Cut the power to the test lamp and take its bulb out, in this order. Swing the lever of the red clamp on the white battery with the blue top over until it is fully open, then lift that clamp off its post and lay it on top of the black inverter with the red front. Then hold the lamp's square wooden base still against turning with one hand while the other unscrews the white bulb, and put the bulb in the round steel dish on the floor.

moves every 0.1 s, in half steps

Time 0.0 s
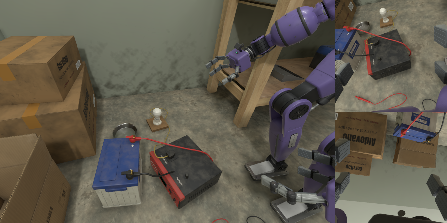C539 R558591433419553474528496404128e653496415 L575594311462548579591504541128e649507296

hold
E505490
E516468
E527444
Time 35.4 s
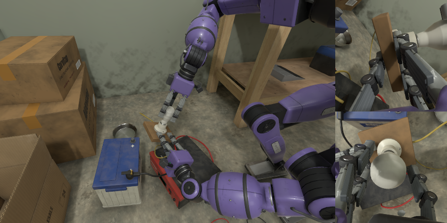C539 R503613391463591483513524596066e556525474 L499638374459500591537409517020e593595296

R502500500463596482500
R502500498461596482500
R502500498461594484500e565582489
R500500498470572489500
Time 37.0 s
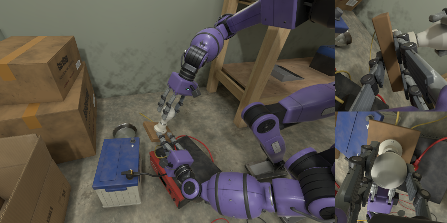C539 R503613390463591483583541537051e571545471 L499638374459500591537409517020e594595296

R498500500526438511500e457444514
R498498502535412518500
R498498502539406518500e436414509
R498498502539406518500
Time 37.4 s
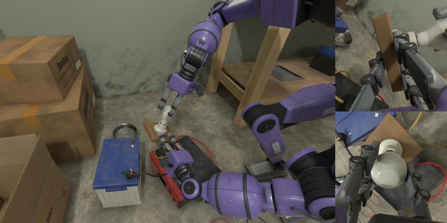C539 R503613390462591483542534584050e560530474 L499638374459500591537409517020e593595296

R498498502541406516500
R498498502541404518500
R498498502541406518500 L500498500
R498498502541406518500
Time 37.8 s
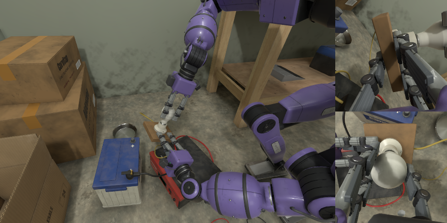C539 R503613391462591482478510597050e550517472 L499638374459500591537409517020e593595296

R498498500541406518500
R498498500541406518500
R498498500541406520500
R498498500539406520500
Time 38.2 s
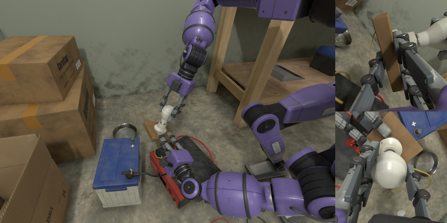C539 R502612390463591483415474547050e545512470 L499638374459500591537409517020e593595296

R498498500539406518500
R500498498541406518500
R500498498541404520500
R500498498539404518500
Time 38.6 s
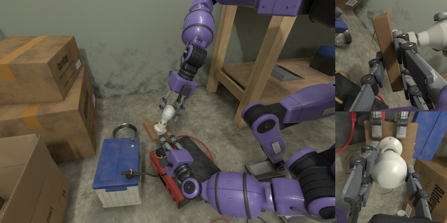C539 R502612390462591483414459469050e542510469 L499638374459500591537409517020e593595296

R500498500539406518500
R502500500539406518500
R502500500541406518500
R502500500541406518500
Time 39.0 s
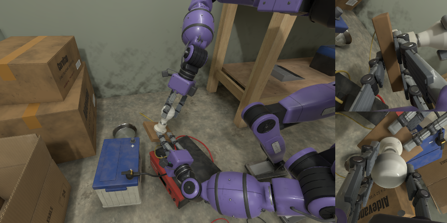C539 R503612389462591482466468411049e541508468 L499638374459500591536408517020e593595296

R502500502541406518500
R500500502533428513500
R500500502518466507500
hold
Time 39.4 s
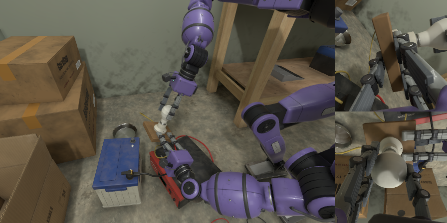C539 R503612389463591482518488402049e540507468 L499638374459500591537408516020e593595296

R498500502
hold
R498500502502502500517
hold
hold
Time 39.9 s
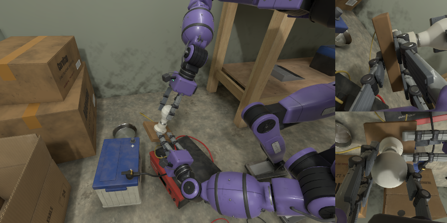C539 R503612390463591482519489402056e540507468 L499638374459500591537409517020e593595296

hold
hold
hold
R500498500492522496500
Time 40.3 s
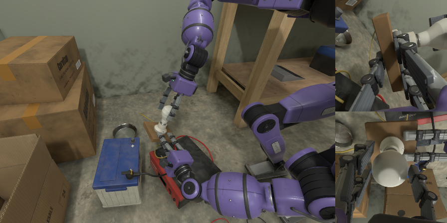C539 R503612390462591483516488402067e540507468 L499638374459500591537409517020e593595296

R500498500476562489500
R500500500465588484500e502504502
R498498500461596482500
R498498502461596482500
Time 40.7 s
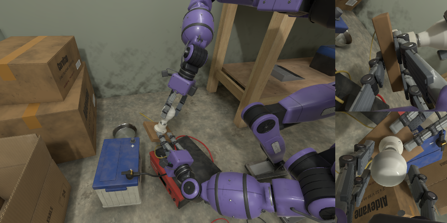C539 R503612390463591484451466420067e540508468 L499638374459500591537409517020e593596296

R500498502461596482500
R500498502461596482500
R500498502461594482500
R500500502461594484500
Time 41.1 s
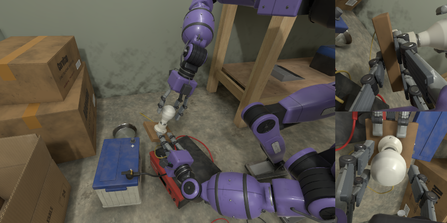C539 R503611390463591483409461486067e542509469 L499638374459500591537409517020e594596296

R500500502461596484500
R500500504461596482500
R500498504461596482500e508502504
R502498502461594482500
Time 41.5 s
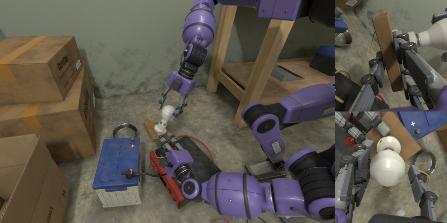C539 R503611391462591483424480561067e545511470 L499638374459500591537409517020e593595296

R502500500461594482500
R504502502461596482500
R504500500461596482500
R502498500461594482500
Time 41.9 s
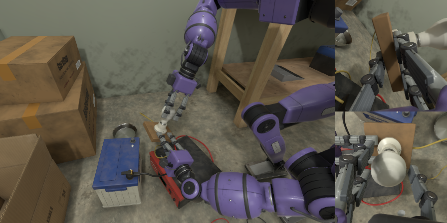C539 R503611391463591483485512598067e549515472 L499638374459500591537409517020e593595296

R502500500463594482500
R504500500461596482500e538550506
R502500500461596482500
R502500498461594482500
